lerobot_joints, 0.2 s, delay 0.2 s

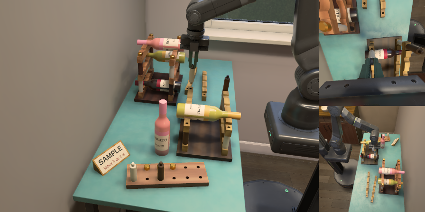R joints 3 27 90 0 63 -95, 508 -86 260, 0 0 -100, -100 -4 0, 9. Torso joints 485. Base. Camera 452 985 757, 15 -82 -55, -98 -19 1
{"j1.pos": 2.5, "j2.pos": 27.0, "j3.pos": 89.8, "j4.pos": -0.2, "j5.pos": 62.9, "j6.pos": -94.7, "grip.pos": 8, "t1.pos": 485.3, "forward.pos": 0.0, "left.pos": 0.0, "turn_left.pos": 0.0}

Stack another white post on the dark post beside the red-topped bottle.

{"j1.pos": 2.6, "j2.pos": 28.7, "j3.pos": 91.4, "j4.pos": -0.2, "j5.pos": 59.7, "j6.pos": -94.8, "grip.pos": 0, "t1.pos": 485.3, "forward.pos": -0.1, "left.pos": 0.2, "turn_left.pos": 0.0}
